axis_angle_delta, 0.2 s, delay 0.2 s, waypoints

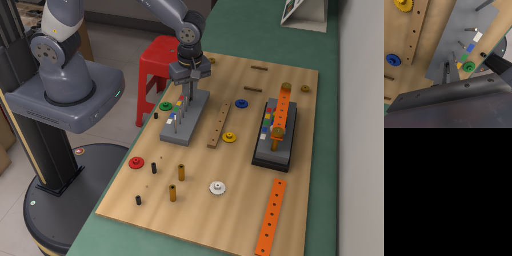R 448 80 873, -1 0 -100, -64 -77 1, 10. Base. Camera 773 -647 1521, -29 66 -70, 92 40 0

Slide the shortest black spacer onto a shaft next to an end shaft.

position: 0.0 -0.1 -1.8; rotation: 0.20 -0.98 -0.05 0.1; gripper: 0.0
